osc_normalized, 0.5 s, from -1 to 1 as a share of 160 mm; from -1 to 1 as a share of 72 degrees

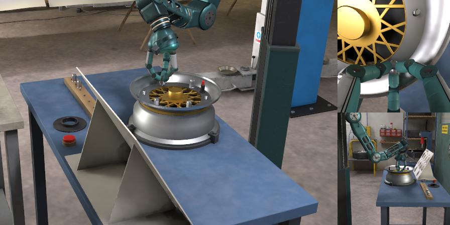R 301 349 134, 0 1 -100, 74 -68 -1, 8, tips 0 -12 151, 10 6 150, -12 7 150. Base. Camera 264 2001 813, 1 -90 -44, -100 -3 4

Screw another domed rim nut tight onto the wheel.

[0.001, -0.003, -0.001, -0.002, -0.004, -0.768, 0.62, 0.000, 0.000, 0.000, 0.000, 0.000, 0.000, 0.000, 0.000, 0.000, 0.000, 0.000, 0.000]
